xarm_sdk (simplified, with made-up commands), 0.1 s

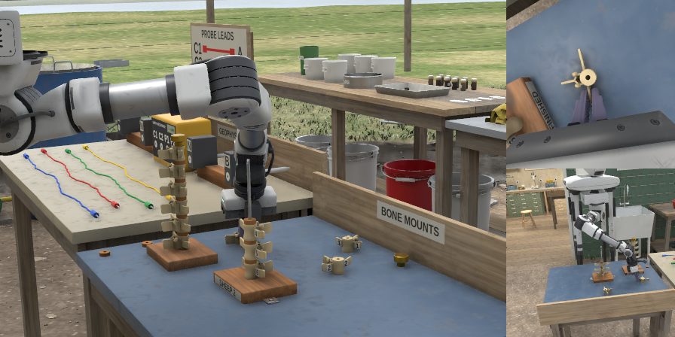R 763 138 20, 8 27 -96, 95 -30 0, 7. Base. Camera -126 -1349 546, 51 83 -21, 85 -53 -3
arm.set_servo_cartesian([763.4, 138.1, 19.7, -179.8, -16.2, 72.3])
arm.set_gripper_position(54)
base.move(0.0, 0.0, 0.0)

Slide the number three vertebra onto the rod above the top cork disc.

arm.set_servo_cartesian([763.4, 138.1, 19.8, -179.8, -16.2, 72.3])
arm.set_gripper_position(1)
base.move(-0.1, -0.1, 0.0)
